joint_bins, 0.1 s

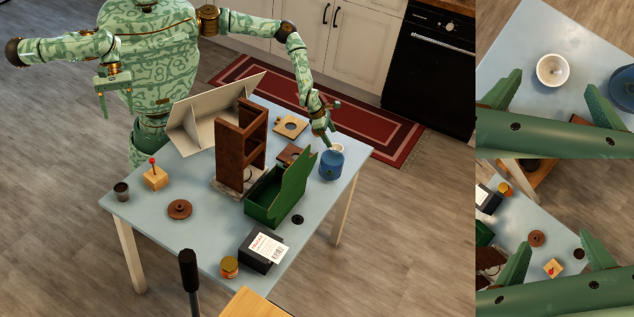R joints 137 47 -99 112 -125 106 -142, 529 -219 450, 53 -7 -84, -14 -99 0, 67. L joints 93 66 -115 76 70 -54 98, 555 592 80, 36 41 -84, 76 -65 1, 87. Torso joints 269. Base. Camera 1701 -325 1402, -64 28 -72, 39 92 1

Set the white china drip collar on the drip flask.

128 128 128 128 128 128 128 156 125 125 128 123 128 132 126 202 128 128 128 128
